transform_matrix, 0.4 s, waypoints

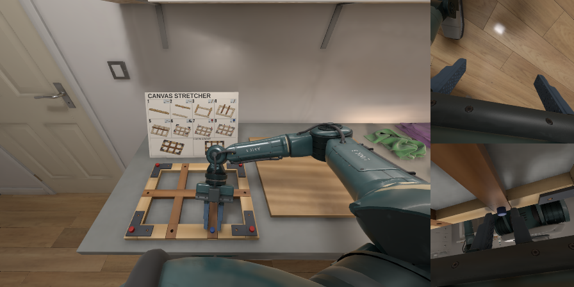R 295 -88 869, -64 31 -70, -44 -90 0, 28. L 21 369 402, 1 -1 -100, -1 100 -1, 110. Base. Head -20 39. Camera 110 -29 1342, 73 -27 -63, -34 -94 0
right matrix: 0.632 -0.439 -0.639 0.295 -0.308 -0.899 0.313 -0.088 -0.711 -0.002 -0.703 0.869; gripper: 0.028
left matrix: -1.000 -0.010 0.007 0.021 -0.010 1.000 -0.007 0.369 -0.007 -0.007 -1.000 0.402; gripper: 0.110
base: 0.000 0.000 0.000
head: -0.350 0.685

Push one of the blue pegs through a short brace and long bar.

right matrix: 0.633 -0.439 -0.638 0.314 -0.308 -0.898 0.314 -0.098 -0.711 -0.002 -0.703 0.941
head: -0.347 0.686
